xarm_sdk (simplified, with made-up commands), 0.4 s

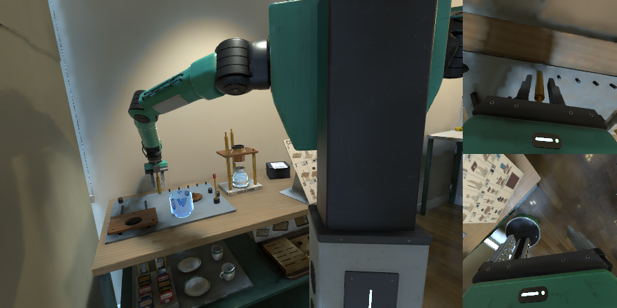R 479 -367 472, 0 0 -100, 0 -100 0, 110. L 522 751 59, 0 0 -100, 51 -86 0, 34. Base. Camera -578 164 461, 96 17 -22, 16 -98 -7
right.set_servo_cartesian([479.5, -367.2, 472.0, 180.0, 0.1, 0.0])
right.set_gripper_position(850)
left.set_servo_cartesian([521.9, 750.6, 59.0, 180.0, 0.3, 30.6])
left.set_gripper_position(262)
base.move(0.0, 0.0, 0.0)

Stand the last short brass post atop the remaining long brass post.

right.set_servo_cartesian([479.6, -367.1, 471.9, 180.0, 0.1, 0.0])
left.set_servo_cartesian([522.6, 750.5, 58.7, 180.3, 0.3, 30.5])
left.set_gripper_position(0)
